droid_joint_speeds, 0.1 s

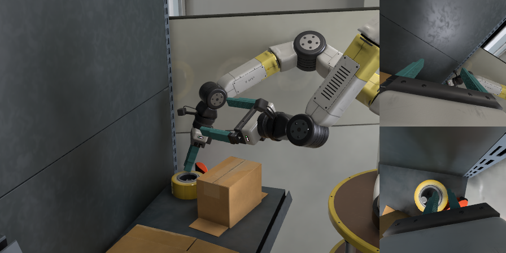R joints 24 58 50 83 118 -47 21, 768 -70 82, 32 15 -94, 38 -92 -2, 27. L joints 23 -2 -5 145 121 60 46, 555 209 373, 93 -36 -7, -31 -86 40, 110. Camera 141 1393 813, 36 -86 -35, -93 -37 -5

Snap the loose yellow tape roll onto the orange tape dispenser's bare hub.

[-0.22, -0.07, -0.07, 0.08, -0.06, -0.02, 0.28, 0.39, 0.02, -0.02, -0.02, 0.01, -0.04, 0.03, 0.02, 0.00]
